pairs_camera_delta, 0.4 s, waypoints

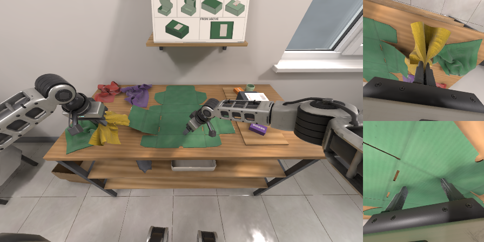R 51 35 666, -30 40 86, -70 52 -49, 85. L -318 8 511, 0 42 91, -100 0 -1, 3. Base. Head 4 47. Camera 528, 0 -68 -73

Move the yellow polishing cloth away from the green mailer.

R: position x=+0 y=+6 z=+6 rotation rx=-0.2 ry=+0.1 rz=-0.2 grip=+1 | L: position x=+6 y=-62 z=-56 rotation rx=-0.2 ry=-0.1 rz=+0.0 grip=-3 | base forward=+0 left=+0 turn_left=+0.0 | head pan=+0.0 tilt=-0.1
